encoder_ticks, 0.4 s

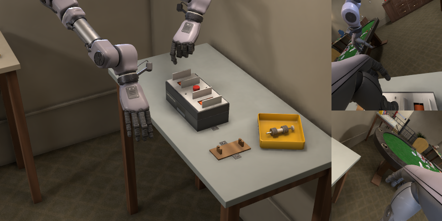R joints 41 -18 26 147 35 -151, 621 44 166, 0 0 -100, 100 0 0, 96, tips 15 -12 123, 26 105 124, 5 106 125, -16 106 122, -40 102 103. L joints -20 28 115 52 -66 -47, 333 297 211, 0 0 -100, -59 81 1, 30, tips 15 -16 124, 23 -77 125, 5 -43 74, -11 -40 66, -27 -38 59. Torso joints 761. Base. Camera 1942 -349 1124, -79 28 -55, 35 94 -2
2514,1842,2348,3723,2447,331,96,15,-12,123,26,105,124,5,106,125,-16,106,122,-40,102,103,1823,2364,3359,2641,1294,1511,30,15,-16,124,23,-77,125,5,-43,74,-11,-40,66,-27,-38,59,761,0,0,2048

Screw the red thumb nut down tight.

done
